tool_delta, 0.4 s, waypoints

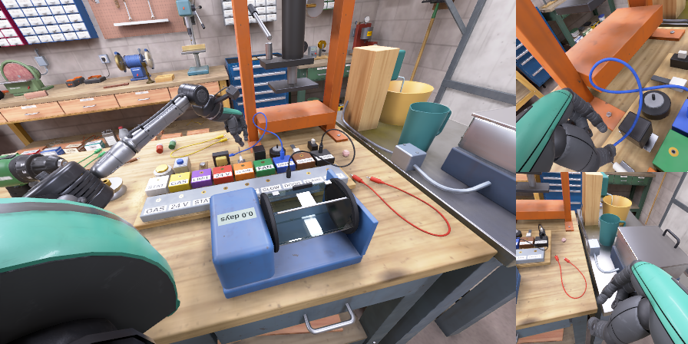R 434 119 108, -45 87 17, 36 0 93, 10, tips 15 29 124, 15 65 125, 6 44 74, -10 40 66, -21 39 60. L -73 317 613, 27 96 -6, -35 4 -94, 8, tips 15 -30 124, 15 -64 125, 6 -43 74, -10 -40 66, -22 -39 59. Base. Head 38 31. Camera 414, -5 59 80, 100 8 0

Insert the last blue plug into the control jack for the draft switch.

R500500499t500500500i500500500m500499500r500500500l500500500 L500500529500500500493t500497500i500503500m500500501r500500500l501500500 B500500500 E499500
